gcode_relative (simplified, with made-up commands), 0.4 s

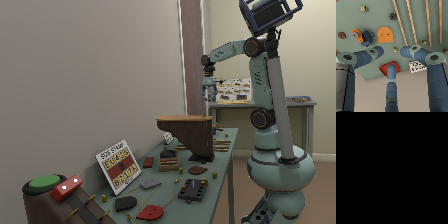R 292 -212 288, 2 -3 -100, 83 56 1, 32, tips 0 -24 147, 21 12 146, -21 12 146. Base. Camera 130 1334 485, 28 -95 -17, -96 -27 -8

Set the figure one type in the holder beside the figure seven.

G91 G1 X-57.2 Y-47.5 Z-87.0 A0.3 B-0.9 C-15.2 S32.9
